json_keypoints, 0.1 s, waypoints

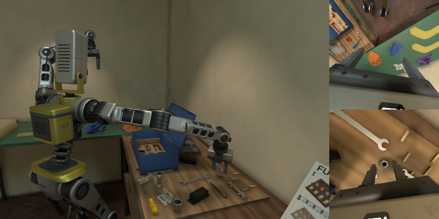R 294 -735 55, 26 -1 -97, -3 -100 0, 44. L 360 183 536, 0 0 -100, 0 100 0, 110. Base. Camera -601 -870 549, 87 44 -22, 45 -89 2
{"right": {"points": [262.5, -733.5, 170.4, 294.6, -702.6, 54.4, 292.7, -767.1, 54.6]}, "left": {"points": [360.2, 182.8, 656.0, 360.2, 247.7, 536.0, 360.2, 117.7, 536.0]}, "base": [0.0, 0.0, 0.000]}

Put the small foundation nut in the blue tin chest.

{"right": {"points": [261.7, -733.3, 147.1, 293.8, -702.0, 31.1, 291.9, -767.3, 31.4]}, "left": {"points": [359.5, 183.4, 656.7, 359.5, 248.4, 536.6, 359.6, 118.4, 536.7]}}
